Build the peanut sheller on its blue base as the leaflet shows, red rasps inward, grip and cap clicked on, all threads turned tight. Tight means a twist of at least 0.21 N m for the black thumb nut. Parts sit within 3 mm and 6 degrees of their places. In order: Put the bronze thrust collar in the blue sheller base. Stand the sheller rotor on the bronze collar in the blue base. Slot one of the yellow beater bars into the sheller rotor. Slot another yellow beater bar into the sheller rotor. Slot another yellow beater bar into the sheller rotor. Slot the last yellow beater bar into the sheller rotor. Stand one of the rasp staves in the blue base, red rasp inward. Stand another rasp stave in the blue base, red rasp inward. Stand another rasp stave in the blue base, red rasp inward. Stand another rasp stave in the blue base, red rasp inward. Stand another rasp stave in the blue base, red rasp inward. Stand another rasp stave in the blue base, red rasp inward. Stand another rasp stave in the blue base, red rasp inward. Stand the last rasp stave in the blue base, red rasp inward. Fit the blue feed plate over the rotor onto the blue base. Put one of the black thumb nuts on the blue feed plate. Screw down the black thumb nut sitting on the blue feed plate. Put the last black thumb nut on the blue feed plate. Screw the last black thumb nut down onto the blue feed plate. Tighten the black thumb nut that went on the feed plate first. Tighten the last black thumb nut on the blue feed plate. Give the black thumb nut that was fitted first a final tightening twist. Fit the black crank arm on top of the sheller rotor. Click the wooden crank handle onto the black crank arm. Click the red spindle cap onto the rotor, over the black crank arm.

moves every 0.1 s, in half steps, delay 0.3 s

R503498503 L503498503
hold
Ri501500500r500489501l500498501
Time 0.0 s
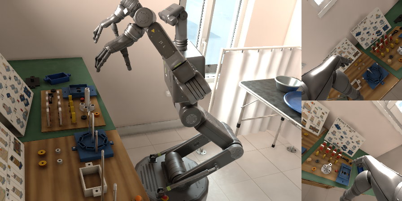C528 R453613611500600500401500485096t515488623i521606624m504606625r487607622l472604602e480585692 L473607510500600500599500515096t515512623i521394624m504394625r487393622l472396602e548611490

R501498502i502500500m501500500r500458494l502476507 L501496502
Rm502500500r502436467l506446496
Rm502500500r503447447l507438468
Ri501500500r502475452l504460454
hold
Rl501500485
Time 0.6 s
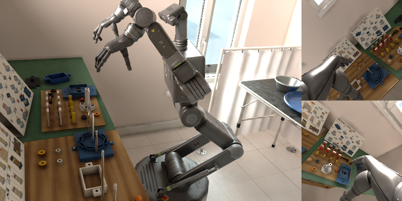C528 R453613611500600500401500485096t515488623i523605624m505606625r488565615l474579609e480585692 L473606510500600500599500515096t515512623i521394624m504394625r487393622l472396602e548611490

Rr500500498l501500497
R503492503l501500498 L503490503e493502498
R506476504e492496496 L506476504e482500498
R508458504499500503500r500500499l500500498e489488493 L508458504499500503500e476488498
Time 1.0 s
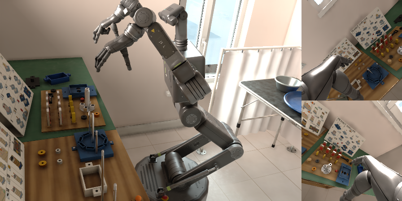C528 R453613611500600500401500485096t515488623i524605624m506606625r490540567l478539564e480585692 L473606510500600500599500515096t515512623i521394624m504394625r487393622l472396602e548611490

R506446504l500500498e492476490 L508446504e475476502
R505436503e501464489 L505436503e470466506
R503444503e503464490 L501444504e475466506
R499454503e502466493 L499452503e481468506
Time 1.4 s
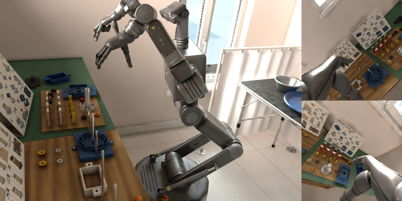C528 R454609611500600500401500485096t515488623i524605624m506606625r490540567l479539562e479584692 L473602510500600500599500515096t515512623i521394624m504394625r487393622l472396602e545610490

R498460501e503466495 L499458503e483470506
R498460501e502468493 L499458503e481472506
R499466503e498472494 L496466501499500498500e479480507
R497478503499500498500e495478497 L496478501e480488505
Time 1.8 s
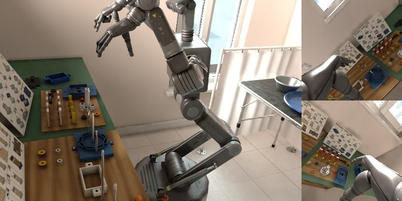C528 R454597612499600500401499485096t515488623i524605624m506606625r490540566l478539560e479576690 L474591510499600500599501515096t515512623i521394624m504394625r487393622l472396602e540603491

Re495492497 Le486500503
hold
R501500504
hold
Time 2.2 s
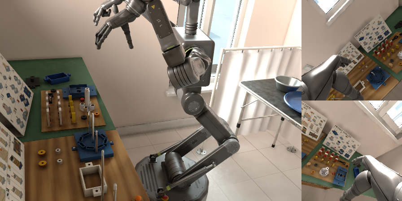C528 R453591611500600500401500485096t515488623i524605624m506606625r490540566l478539560e479571690 L473584510500600500599500515096t515512623i521394624m504394625r487393622l472396602e536599492

hold
hold
B501500504
B503501512
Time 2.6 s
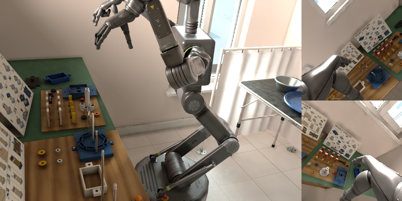C528 R453591611500600500401500485096t515488623i524605624m506606625r490540566l478539560e479571690 L472585510500600500599500515096t515512623i521394624m504394625r487393622l472396602e535599492

R501498502 B505503523
B506504533
B508505542
B510506550
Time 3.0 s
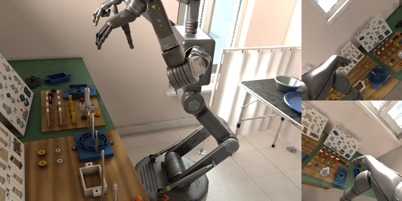C528 R453591610500600500401500483096t515488623i524605624m506606625r490540566l478539560e477571688 L474584509500600500599500516096t515512623i521394624m504394625r487393622l472396602e537599492

B512507559
B513507566
B514508570
B515509576
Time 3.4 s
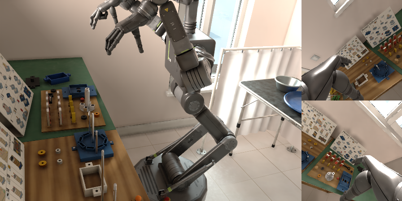C528 R452591594500600500404500472096t515488623i524605624m506606625r490540566l478539560e468571676 L485584496500600500596500528096t515512623i521394624m504394625r487393622l472396602e549599487

B516509579
B517510582
B517510583
B516510584
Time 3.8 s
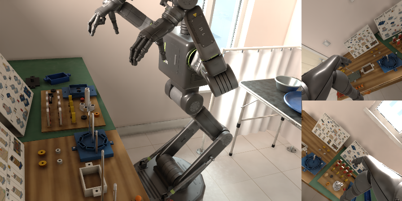C528 R455591568500600500412500453096t515488623i524605624m506606625r490540566l478539560e454571651 L507584479500600500588500547096t515512623i521394624m504394625r487393622l472396602e572599483

B516510583
L502496506500500500500 B516510580
B515509575
B514508570
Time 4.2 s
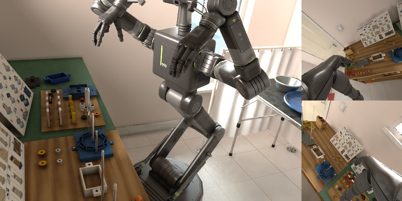C528 R466591539500600500426500433096t515488623i524605624m506606625r490540566l478539560e444571619 L538585465500600500574500567096t515512623i521394624m504394625r487393622l472396602e600599485

B513507565
L497496505 B512506558
B510506551
B508505541
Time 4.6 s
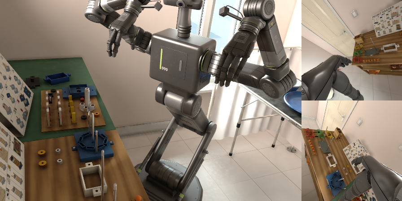C528 R482591514500600500443500418096t515488623i524605624m506606625r490540566l478539560e443571588 L569585458500600500557500582096t515512623i521394624m504394625r487393622l472396602e625599492

B507504532
B505502522
B503501513
hold
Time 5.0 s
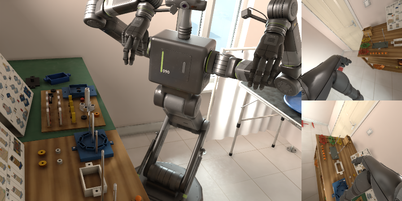C528 R495591500500600500456500410096t515488623i524605624m506606625r490540566l478539560e446571567 L590585458500600500544500590096t515512623i521394624m504394625r487393622l472396602e640599500

hold
hold
hold
hold
